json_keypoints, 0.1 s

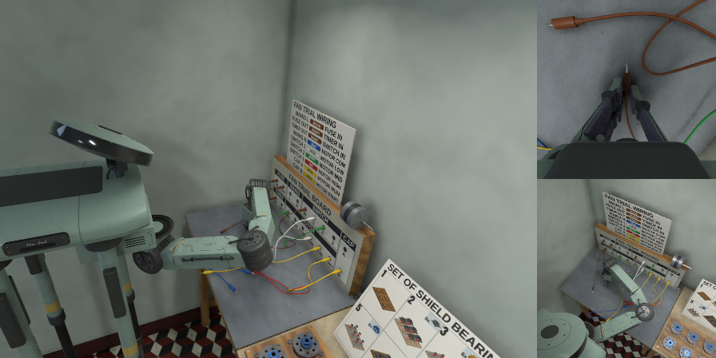R 631 137 21, -4 12 -99, 95 30 0, 11. Base. Camera 185 -874 867, 40 79 -46, 90 -42 7
{"arm": {"points": [636.6, 122.8, 139.9, 616.8, 132.6, 21.0, 646.2, 141.8, 20.8]}, "base": [0.0, 0.0, 0.000]}

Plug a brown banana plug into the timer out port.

{"arm": {"points": [636.4, 123.3, 169.0, 620.9, 133.9, 50.0, 640.5, 141.1, 50.0]}}
